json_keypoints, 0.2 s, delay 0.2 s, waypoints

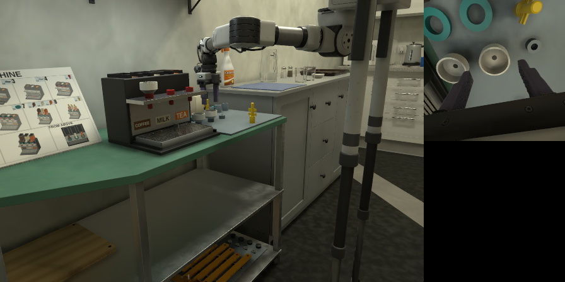R 715 122 902, -1 -1 -100, 1 -100 1, 71. Base. Camera -147 1172 1103, 61 -74 -27, -78 -63 -3
{"arm": {"points": [716.3, 122.6, 1021.9, 714.8, 167.3, 901.6, 715.8, 76.4, 902.2]}, "base": [0.0, 0.0, 0.000]}

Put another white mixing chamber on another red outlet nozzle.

{"arm": {"points": [716.3, 122.2, 988.3, 714.5, 167.4, 868.2, 715.3, 76.6, 868.3]}, "base": [0.1, -0.4, 0.000]}
